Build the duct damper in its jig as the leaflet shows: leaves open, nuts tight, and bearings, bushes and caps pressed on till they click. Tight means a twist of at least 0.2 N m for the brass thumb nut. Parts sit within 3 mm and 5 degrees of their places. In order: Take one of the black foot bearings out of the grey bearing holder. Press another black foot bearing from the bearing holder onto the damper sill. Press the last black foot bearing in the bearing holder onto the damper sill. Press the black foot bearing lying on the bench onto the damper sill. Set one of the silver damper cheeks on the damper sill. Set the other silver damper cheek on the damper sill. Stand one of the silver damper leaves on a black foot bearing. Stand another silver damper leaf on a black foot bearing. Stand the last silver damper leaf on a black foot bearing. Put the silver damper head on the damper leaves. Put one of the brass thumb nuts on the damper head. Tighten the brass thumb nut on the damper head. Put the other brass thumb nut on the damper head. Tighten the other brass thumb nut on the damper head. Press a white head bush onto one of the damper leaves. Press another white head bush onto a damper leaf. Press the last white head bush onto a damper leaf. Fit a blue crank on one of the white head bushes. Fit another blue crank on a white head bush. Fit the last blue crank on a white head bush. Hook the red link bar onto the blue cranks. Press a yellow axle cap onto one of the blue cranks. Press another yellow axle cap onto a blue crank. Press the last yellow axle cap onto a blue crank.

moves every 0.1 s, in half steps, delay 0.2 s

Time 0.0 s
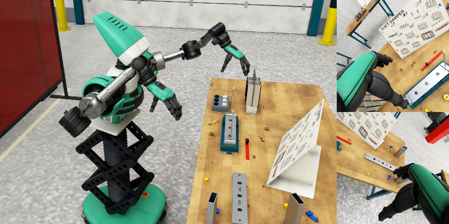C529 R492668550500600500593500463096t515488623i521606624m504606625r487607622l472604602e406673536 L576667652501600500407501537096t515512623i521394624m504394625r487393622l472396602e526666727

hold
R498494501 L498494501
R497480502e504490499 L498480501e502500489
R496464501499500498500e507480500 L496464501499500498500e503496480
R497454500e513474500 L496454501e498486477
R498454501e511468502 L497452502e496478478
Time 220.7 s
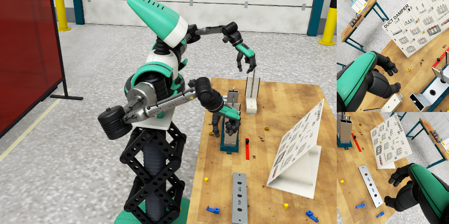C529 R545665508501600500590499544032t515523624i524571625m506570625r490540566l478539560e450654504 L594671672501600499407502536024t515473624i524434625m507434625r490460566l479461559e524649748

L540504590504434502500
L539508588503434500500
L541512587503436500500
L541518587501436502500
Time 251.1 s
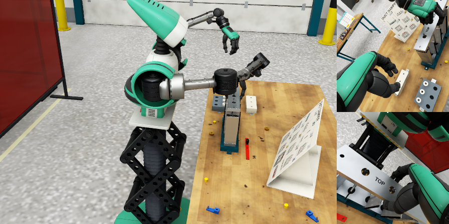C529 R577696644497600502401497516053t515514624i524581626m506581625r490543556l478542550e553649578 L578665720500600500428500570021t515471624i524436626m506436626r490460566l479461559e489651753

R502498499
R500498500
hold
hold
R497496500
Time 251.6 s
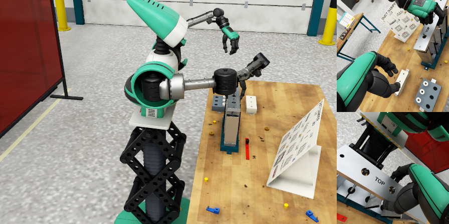C529 R577697645497600502401497516053t515514624i524581626m506581625r490543556l478542550e553649579 L578665720500600500428500570021t515471624i524436626m506436626r490460566l479461559e489651753

hold
R497496500
hold
R499498498
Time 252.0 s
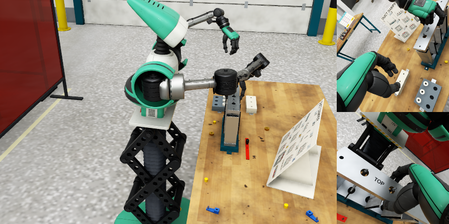C529 R577697645497600502401497516053t516514624i524581626m506581625r490543556l478542550e553649578 L579665720500600500428500570021t515471624i524436626m506436626r490460566l479461559e489651753

hold
R499498498
R499498498
R500498500
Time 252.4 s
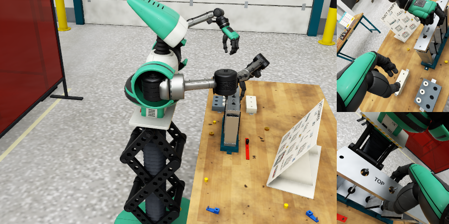C529 R577698644497600502401497516053t516514624i524581626m506581625r490543556l478542550e553649578 L579665720500600500428500570021t515471624i524436626m506436626r490460566l479461559e489651753

hold
R500496500
hold
hold
hold
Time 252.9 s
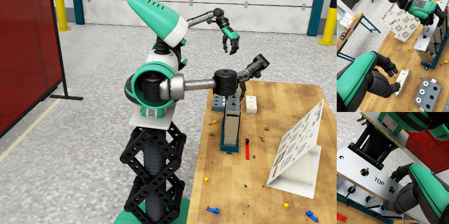C529 R577698644497600502401497516053t516514624i524581626m506581625r490543556l478542550e553650578 L579665720500600500428500570021t515471624i524436626m506436626r490460566l479461559e489651753

hold
R499498498
R497502500
R498504501
R500506500
R500494500
hold
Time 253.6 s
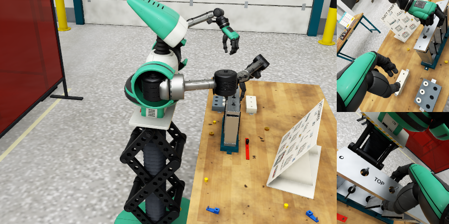C529 R577699644497600502401497516052t516514624i524581626m507581625r490543556l478542550e553650578 L578665720500600500428500570021t515471624i524436626m506436626r490460566l479461559e489651753

hold
R499496498
hold
hold
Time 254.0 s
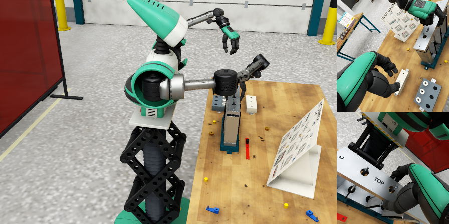C529 R577698645497600502401497516053t516514624i524581626m506581625r490543556l478542550e553650578 L579665720500600500428500570021t515471624i524436626m506436626r490460566l479461559e489651753

hold
R499496498
hold
R500498497i500488498m498487497
R502498499
R503498500
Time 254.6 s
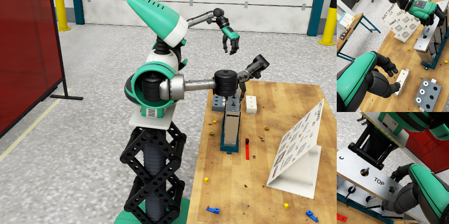C529 R577699644497600502401497516053t516514624i524581626m506581625r490543556l478542550e553650578 L579665720500600500428500570021t515471624i524436626m506436626r490460566l479461559e489651753

hold
R501498502
hold
R498498501
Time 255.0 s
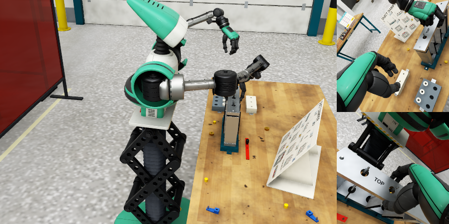C529 R577699644497600502401497515053t515514624i524581625m505581625r490543556l478542550e553650579 L578665720500600500428500570021t515471624i524436626m506436626r490460566l479461559e489651753

R497498502
R496498501
hold
R496496498
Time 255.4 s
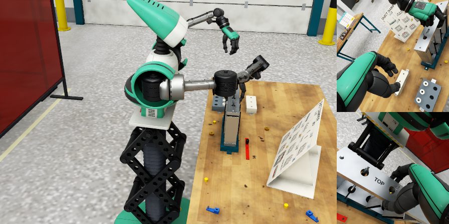C529 R577700645497600502401497515053t515514624i524581625m505581625r490543556l478542550e553651578 L579665720500600500428500570021t515471624i524436626m506436626r490460566l479461559e489651753

hold
R499498498
R499498498
R500498497
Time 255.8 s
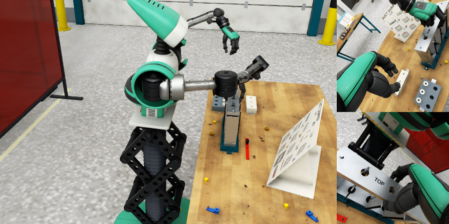C529 R577700645497600502401497515053t515513624i524581625m505581625r490543556l478542550e553651578 L579665720500600500428500570021t515471624i524436626m506436626r490460566l479461559e489651753

hold
R500498500
hold
hold
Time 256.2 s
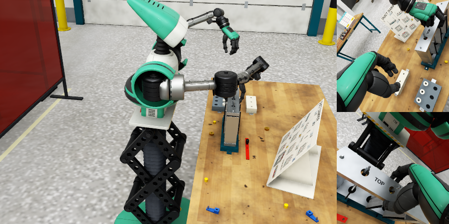C529 R577701644497600502401497515052t515514624i524581625m505581625r490543556l478542550e553651578 L579665720500600500428500570021t515471624i524436626m506436626r490460566l479461559e489651753

hold
R500496500
R500498500
R498500501
R497500500
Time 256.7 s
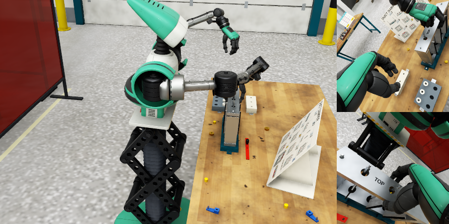C529 R577701645497600502401497516052t515514624i524581625m505581625r490543556l478542550e553652578 L579665720500600500428500570021t515471624i524436626m506436626r490460566l479461559e489651753

R499500498
hold
hold
hold
R500502500t501513499i499494500m500494499
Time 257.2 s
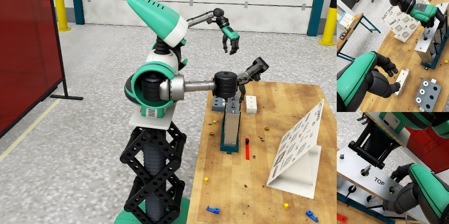C529 R577702645497600502401497516053t515513624i524581625m505581625r490543556l478542550e553652578 L578665720500600500428500570021t515471624i524436626m506436626r490460566l479461559e489651753

Rt499500500i500499500m500499500
Rt500499500i500501500m500501500
R500500500t500499500i500502500m500501500
Rt500499500i500502500m500502500
Rt500498500i500503500m500503500
Rt500492500i500506500m500507500r500500503l500499503
Rt500494500i500504500r500499503
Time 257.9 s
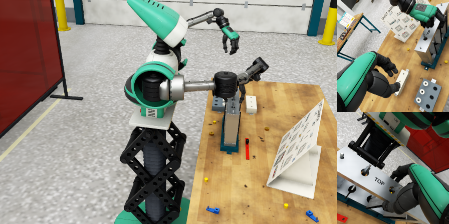C529 R577702645497600502401497516059t515511624i524584625m505584625r490543556l478542550e553652578 L579665720500600500428500570021t515471624i524436626m506436626r490460566l479461559e489651753

Rm501502500r500498507l501498506
Rr500499504l501499503
Rr500500504l501498503
Rr500500502l501499503
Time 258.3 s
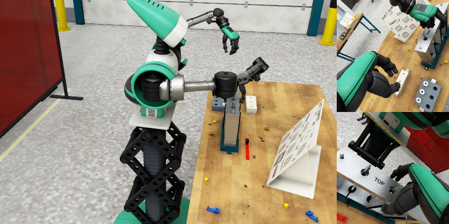C529 R577702645497600502401497516069t515505624i524588625m506589625r490541562l479540556e553652578 L578665720500600500428500570021t515471624i524436626m506436626r490460566l479461559e489651753

Rt500501500
Rr500500502
Rl500500501
hold
Rr500499501
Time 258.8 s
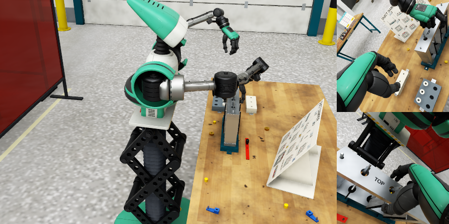C529 R577702645497600502401497516068t515505624i524588625m506589625r491540566l479539559e553652578 L578665720500600500428500570021t515471624i524436626m506436626r490460566l479461559e489651753

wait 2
R499492498 L505506494500502500500t500505500i500494499m500494499
R499484498 L511516484500504500500t500508500i500491499m500491499
R499470496500502500500 L520530473500506500500i500492500
R499460488500506500500 L530542460500510500500t500504500
R494454472500516500500 L540558447500514500500
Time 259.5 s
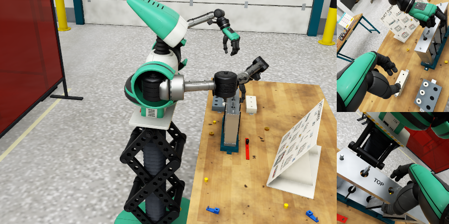C529 R577700644497600502401497516068t515505624i524588625m506588625r491540566l479539559e553651578 L580667718500600500430500571033t515477624i524429625m506429625r490460566l479461559e491651753

R488456451500526500500e499474418 L547568437500516500500
R483462425500538500500e491476384 L548574431499518498500
R476470405498548501500e475482361 L550574430500518497500
R471474392498556501500e456488348 L550576430500518497500
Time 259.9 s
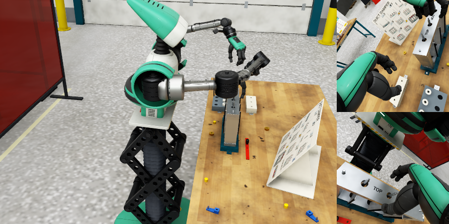C529 R575690637498600502404498530068t515505624i524588625m506588625r491540566l479539559e553646561 L589680707499600500438499578038t515479624i524427625m506427625r490460566l479461559e502650753

R470476387500560500500e436490348 L551576432499518498500
R470478387500562500500e419492356 L551576432499518498500e582514479
R470482387498562501500e404498369 L551578432502518499500
R470480387500560503500e393500385 L552578433502518499500
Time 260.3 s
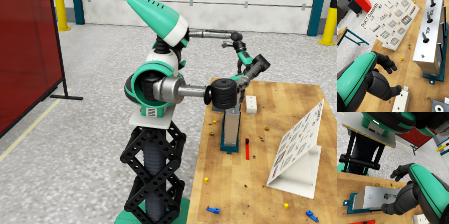C529 R570685614500600503425498566068t515505624i524588625m506588625r491540566l479539559e540643529 L600696692499600500449500586038t515479624i524427625m506427625r490460566l479461559e518651750

R471474389498560501500e380498397 L554572432499518498500
R470480387498560501500e375500417 L551576432499518498500
R471478389498560501500 L551576432500518497500
R471478389498560501500 L551576432500518497500
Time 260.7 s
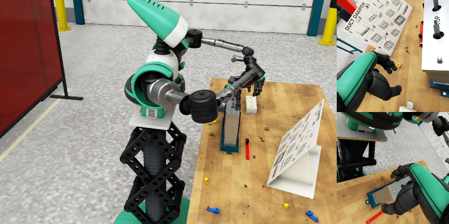C529 R564681590501600502461498592068t515505624i524588625m506588625r491540566l479539559e515643507 L612713677499600500461499592038t515479624i524427625m506427625r490460566l479461559e536657742

R471480389498560501500 L552574433499516498500
R473480388498560501500 L547576440499516498500
R474478389497560502500 L542574449500514497500e551534432
R473478390497560502500 L533564460500510497500
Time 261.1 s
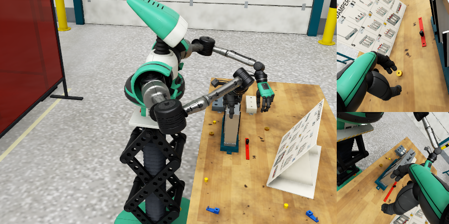C529 R559676565501600502505498600068t515505624i524588625m506588625r491540566l479539559e487647498 L623729663499600500474500596038t515479624i524427625m506427625r490460566l479461559e552666728

R473478390497560502500 L522552473500506497500
R471478389498560501500 L512538486499504498500
R471478389498558501500e425524517 L506522495
R474478389497558502500e440524520 L502510499
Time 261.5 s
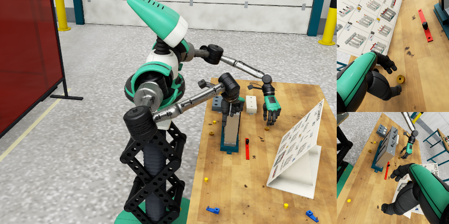C529 R552671538501600501553498585068t515505624i524588625m506588625r491540566l479539559e465653499 L629743655499600500481500598038t515479624i524427625m506427625r490460566l479461559e558671717

R477480392497558502500e455520516
R480480407498550501500
R482486426498540501500
R489490448497526502500
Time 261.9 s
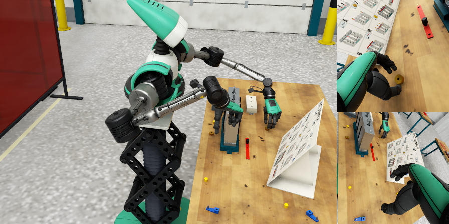C529 R547667518501600501580499559068t515505624i524588625m506588625r491540566l479539559e454657503 L629744655500600500481500598038t515479624i524427625m506427625r490460566l479461559e558672717

R494494469498516501500
hold
R500498497497502500500
hold
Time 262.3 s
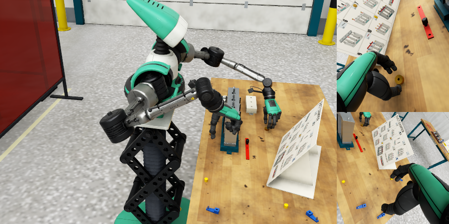C529 R545665508500600501590500544068t515505624i524588625m506588625r491540566l479539559e451657504 L629744655500600500481500598038t515479624i524427625m506427625r490460566l479461559e558672717

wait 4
R501500502
hold
hold
hold
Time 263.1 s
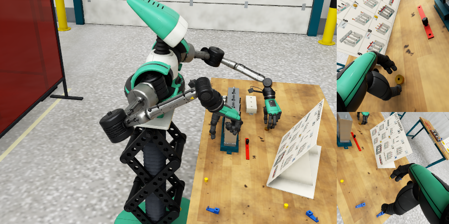C529 R545665508500600500590500544068t515505624i524588625m506588625r491540566l479539559e452657503 L629744655500600500481500598038t515479624i524427625m506427625r490460566l479461559e558672717

hold
L497502500
L496506498
L496508498
L496510498
L497510500
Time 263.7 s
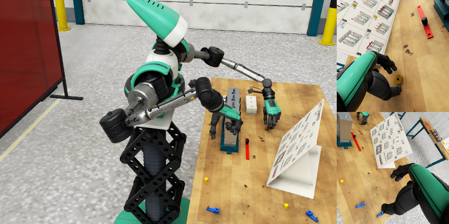C529 R545665508500600500590500544068t515505624i524588625m506588625r491540566l479539559e452657503 L629745655500600500481500598038t515479624i524427625m506427625r490460566l479461559e558673717

L500512500
L500512500
L500510500
L503510500
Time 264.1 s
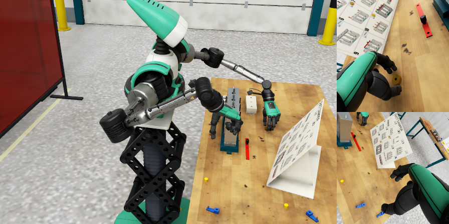C529 R545665508500600500590500544068t515505624i524588625m506588625r491540566l479539559e452657503 L628748655500600500481500598038t515479624i524427625m506427625r490460566l479461559e557674716

L503510500
L503510500
L504510502
L500500500
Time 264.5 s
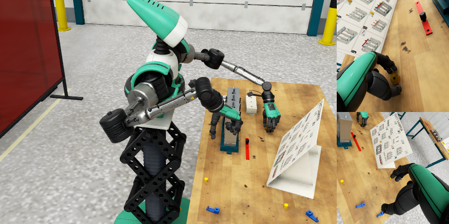C529 R545665508500600500590500544068t515505624i524588625m506588625r491540566l479539559e452657503 L629750655500600500481500598038t515479624i524427625m506427625r490460566l479461559e558675715

hold
hold
hold
hold
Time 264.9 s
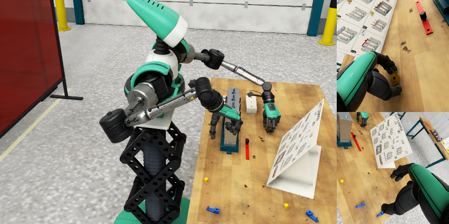C529 R545665508500600500590500544068t515505624i524588625m506588625r491540566l479539559e452657503 L629750654500600500481500598038t515480624i524427625m506427625r490460566l479461559e558675715

hold
Lt500499500i500501500
Lt500495500i500505500m500504500
hold
Lt500495500i500505500m500504500
Lt500496500i500505500m500504500
Lt500496500i500505500m500504500
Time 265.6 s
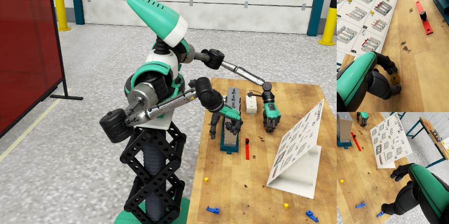C529 R545665508500600500590500544068t515505624i524588625m506588625r491540566l479539559e452657503 L629750655500600500481500598030t515476624i524431625m506430625r490460566l479461559e558675715

Lt500496500i500505500m500504500
Lt500496500i500506500m500504500
Lt500498500i500503500m500504500
Lt500501500i500500499m500504501
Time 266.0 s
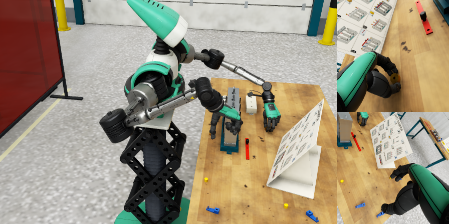C529 R545665508500600500590500544068t515505624i524588625m506588625r491540566l479539559e452657503 L629750655500600500481500598022t515472624i524436626m506435625r490460566l479461559e558675715

Lm500504500
Lt500496499i499504499m500500499
Lt501490498i499506499m500501498r500500498l500499499
Lt501489497i499506499r500500497l501500497
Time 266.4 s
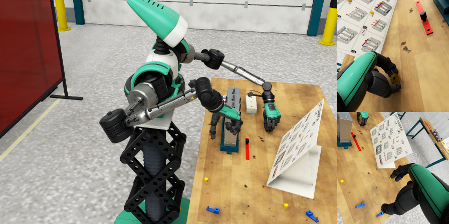C529 R545665508500600500590500544068t515505624i524588625m506588625r491540566l479539559e452657503 L629750654500600500481500598021t515473625i524437625m506439626r490460566l479461559e558675715

Lt501489498m500503499r500500497l501500497
L500500500i499507499m500504499r500500497l501500497
Lt501490498r500500497
Lt501488497i499508498r500500497l500500498
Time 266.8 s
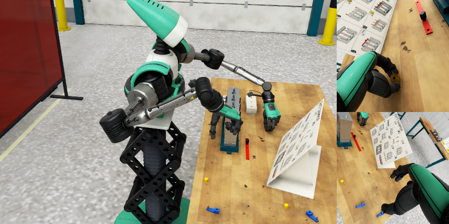C529 R545665508500600500590500544068t515505624i524588625m506588625r491540566l479539559e452657503 L629750655500600500481500598018t515471624i524438626m506438625r490460563l479461557e558675715

Lr500500497l500500498
Lt502488497l500500498
Lr500499497l500499498
hold
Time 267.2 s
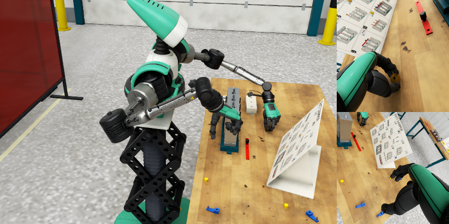C529 R545665508500600500590500544068t515505624i524588625m506588625r491540566l479539559e452657503 L629750655500600500481500598018t514471625i524438626m506438625r490460560l479461554e558675715

hold
L500500500r500499499l500499499
hold
hold
Lr499499499l500499499
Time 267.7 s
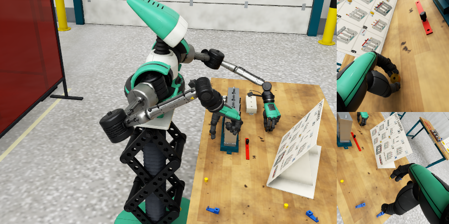C529 R545665508500600500590500544068t515505624i524588625m506588625r491540566l479539559e452657503 L629750655500600500481500598018t515471625i524438626m506438625r490458556l478458551e558675715

hold
hold
L500502503
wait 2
L500500500
L500494500
L500484500
L498466497500496500500
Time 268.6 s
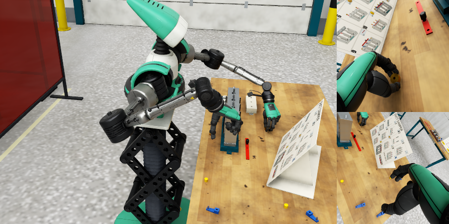C529 R545665508500600500590500544068t515505624i524588625m506588625r491540566l479539559e452657503 L629750655500600500481500598018t515471625i524438626m506438625r490458556l478458551e558675715

L493448490500490500500
L485430476500480500500
L477420462500470500500
L467414450500458500500
